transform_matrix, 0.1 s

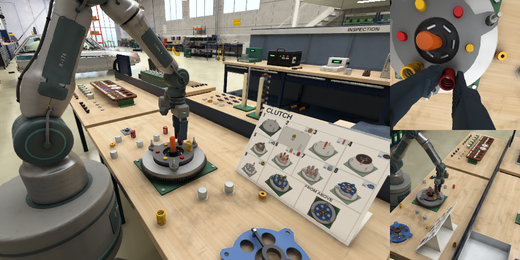R 444 178 105, 0 0 -100, -20 98 0, 24. Base. Camera 273 -587 494, 28 86 -42, 95 -31 -1
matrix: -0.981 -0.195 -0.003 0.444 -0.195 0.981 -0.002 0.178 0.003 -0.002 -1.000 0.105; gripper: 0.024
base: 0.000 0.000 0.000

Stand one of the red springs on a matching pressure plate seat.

matrix: -0.981 -0.195 -0.004 0.444 -0.195 0.981 0.005 0.178 0.003 0.006 -1.000 0.097; gripper: 0.000
